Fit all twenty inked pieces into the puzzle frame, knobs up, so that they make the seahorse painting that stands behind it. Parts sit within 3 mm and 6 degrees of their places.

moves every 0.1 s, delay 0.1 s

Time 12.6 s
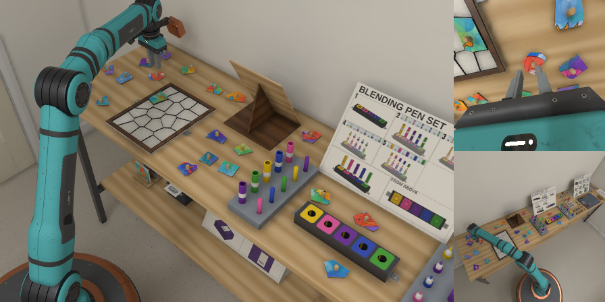C544 R429753640501600499426501568027

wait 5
R500498499
hold
hold
R500508498
R500517497
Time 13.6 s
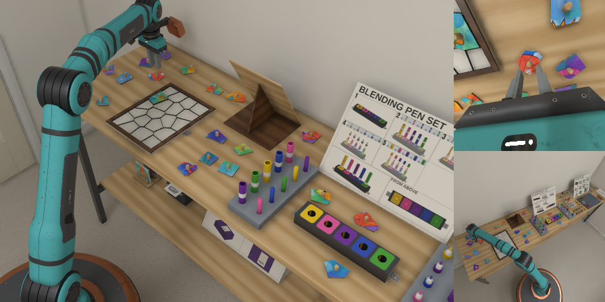C544 R428754642500600500426501568027

R500524497
R500522498
R500515499
R500509499
hold
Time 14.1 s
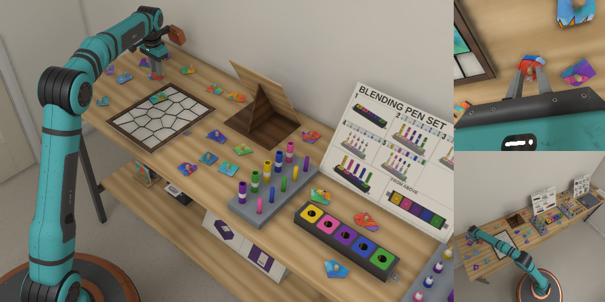C544 R429763642500600500426501568027

hold
hold
R499498499500500500473
hold
hold
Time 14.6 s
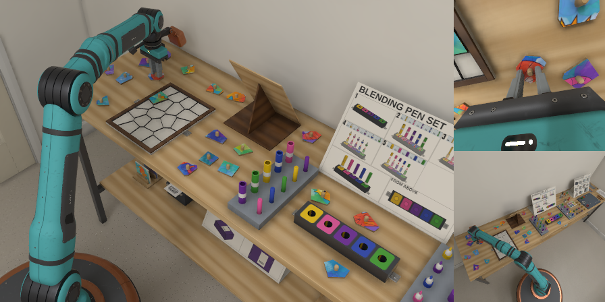C544 R429764642500600500426501568013

hold
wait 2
R499488498
R500478494
R501469481501502500500
R503469464501506500500
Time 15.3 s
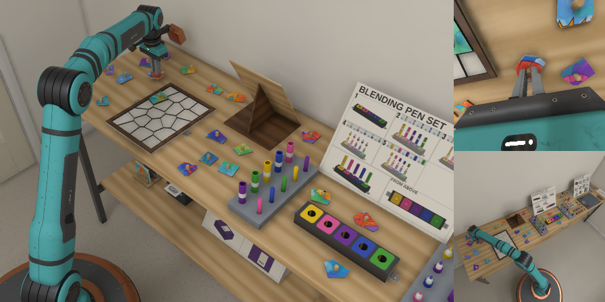C544 R429760641500600500426501568011

R504476449500513500500
R505484441500519500500
R506492437500523500500
R506496436500524500500
R506497436500524500500
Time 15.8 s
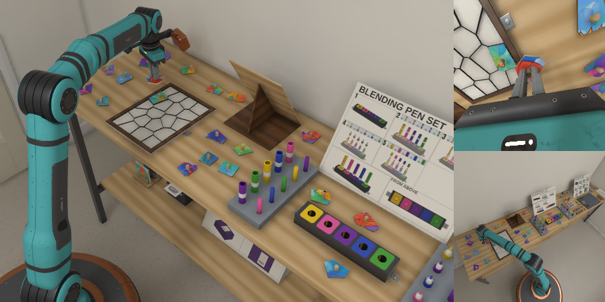C544 R431753618500600501445499584011

R506498436499524500500
R506499437499524500500
R505500440499523500500
R505505450500518500500
R503510463500512500500
